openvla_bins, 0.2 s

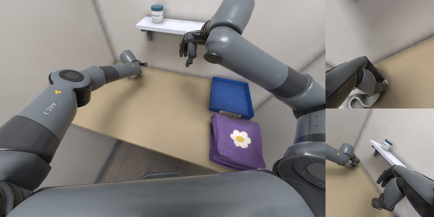R 97 -212 467, -11 43 89, -22 -89 40, 42, tips 17 17 124, 26 76 125, 6 76 124, -15 76 121. L -174 -263 818, 0 50 87, 4 87 -50, 1, tips 16 -33 124, 24 -50 125, 6 -52 124, -13 -48 121. Base. Head -4 55. Camera 538, 0 -58 -82

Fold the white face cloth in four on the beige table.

128 128 128 128 128 128 113 128 128 128 128 128 128 128 128 128 128 128 128 126 127 119 128 128 129 0 128 128 128 128 128 128 128 128 128 128 128 128 128 128 128 128 128
